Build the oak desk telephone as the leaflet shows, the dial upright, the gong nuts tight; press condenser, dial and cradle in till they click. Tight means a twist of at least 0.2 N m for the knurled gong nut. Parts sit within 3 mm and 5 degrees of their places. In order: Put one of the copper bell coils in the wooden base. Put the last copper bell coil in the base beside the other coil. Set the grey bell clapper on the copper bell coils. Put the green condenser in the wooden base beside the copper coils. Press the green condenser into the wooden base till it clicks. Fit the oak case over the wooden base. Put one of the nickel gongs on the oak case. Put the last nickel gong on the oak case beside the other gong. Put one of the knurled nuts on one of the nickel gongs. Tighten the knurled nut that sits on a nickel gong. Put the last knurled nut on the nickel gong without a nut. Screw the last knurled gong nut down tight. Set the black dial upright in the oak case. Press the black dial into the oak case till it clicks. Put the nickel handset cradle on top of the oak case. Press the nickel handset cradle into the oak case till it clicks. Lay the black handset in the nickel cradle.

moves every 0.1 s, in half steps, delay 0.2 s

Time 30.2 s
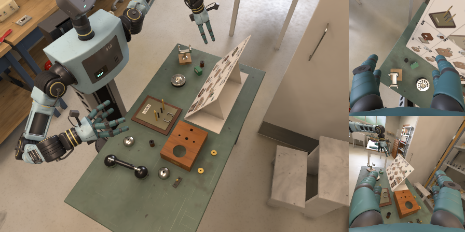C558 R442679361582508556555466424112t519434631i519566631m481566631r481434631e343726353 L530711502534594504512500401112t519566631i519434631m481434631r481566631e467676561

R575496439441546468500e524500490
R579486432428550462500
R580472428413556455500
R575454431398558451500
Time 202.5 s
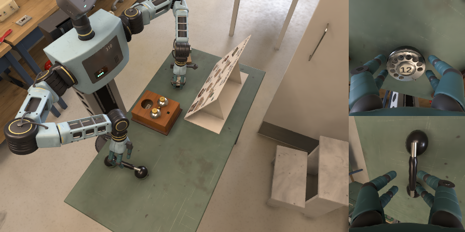C558 R431749350487594468535534587040t519472631i519528631m481528631r481473631e372670340 L492766472488599500495500400084t518550631i519450631m481450631r481550631e491691546

Lt500489500i500511500m500512500r500488500
Lt500496500i500505500m500505500r500497500
L498496499t500490499i500515499m500515499r500488499
L498484499t500484498i500526497m500525497r500478497
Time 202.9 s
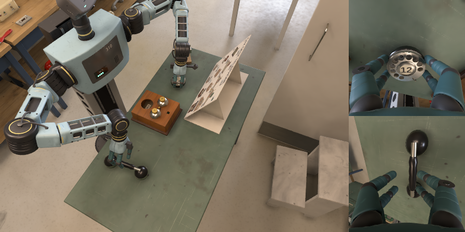C558 R431749350487594468535534587040t519472631i519528631m481528631r481473631e372670340 L492766472488599500495500400068t518541631i519456631m481457631r481541631e491691546

L498466499t500482497i500528496m500527496r500476496
L499434498t500483498
L500404494
L499380481500502500500
L498374464500506500500
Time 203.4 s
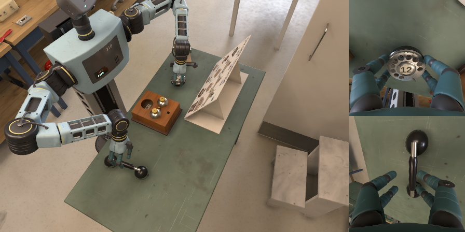C558 R431749350487594468535534587040t519472631i519528631m481528631r481473631e372670340 L492760472488599500496500400066t519540631i519458631m481458631r481539631e490690547

Re502498501 L492394431500512500500e556468433
L477422401502520501500e577458398
L452448388502526501500
L428462386500528500500
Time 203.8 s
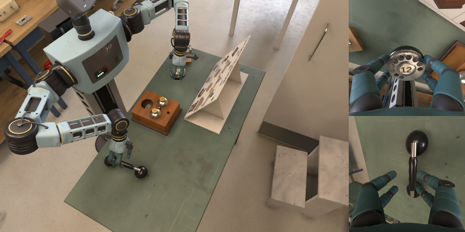C558 R431749350487594468535534587040t519472631i519528631m481528631r481473631e372670340 L492744467488599500493499400066t519540631i519458631m481458631r481539631e493688543

L404468394500528500500
L392470401498530499500
L384472407498530501500
L383476411499530502500
